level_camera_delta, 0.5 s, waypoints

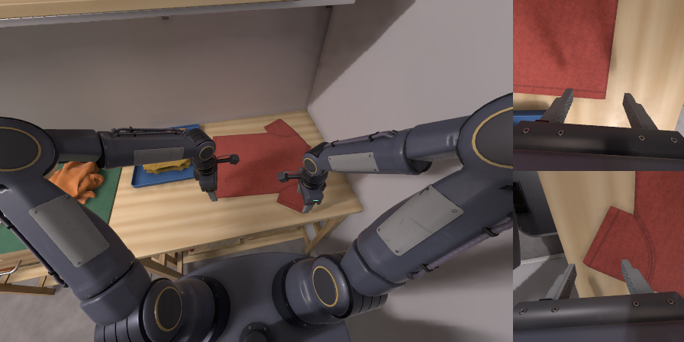R 161 599 304, 0 100 -1, -10 1 100, 67. L -151 599 351, 0 100 -1, 10 -1 -99, 75. Base. Head -9 54. Camera 1452, 0 81 58, 100 0 0

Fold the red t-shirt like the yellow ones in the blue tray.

R498522500501500500465 L490522508501501500455 B500500500 E499499
